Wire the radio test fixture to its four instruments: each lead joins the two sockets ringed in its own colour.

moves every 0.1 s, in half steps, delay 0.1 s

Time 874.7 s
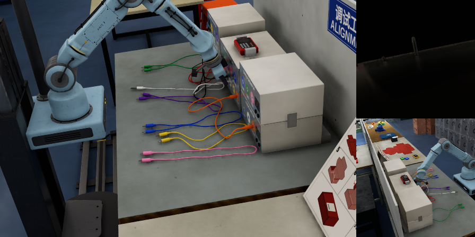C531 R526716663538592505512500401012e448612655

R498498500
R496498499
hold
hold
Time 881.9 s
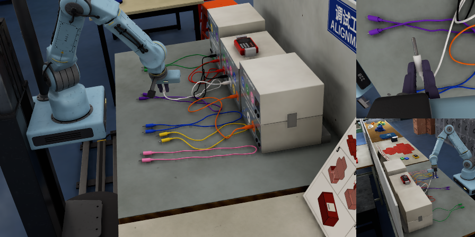C531 R468706635509591540597501475012e413597596

R569506406498576500500
R571508407498578500500
R575510409498576500500
R580514412498572500500
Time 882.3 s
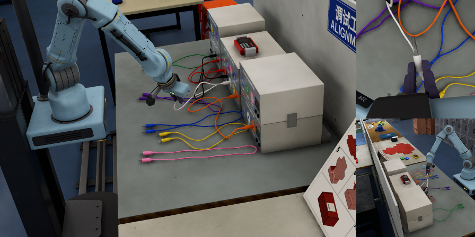C531 R484708614529592528567501426012e416599597

R586518413498570500500
R595524420498560500500
R604526431498548500500
R607526454500532500500
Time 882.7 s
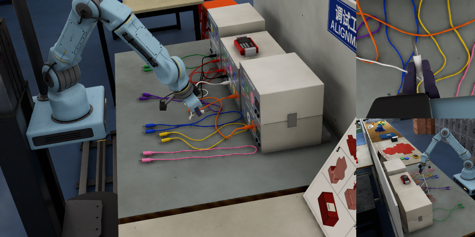C531 R503712595539592510524501403012e431606601

R604524478500516500500e577556528
R579516496
R556508505498500500500
R527504506
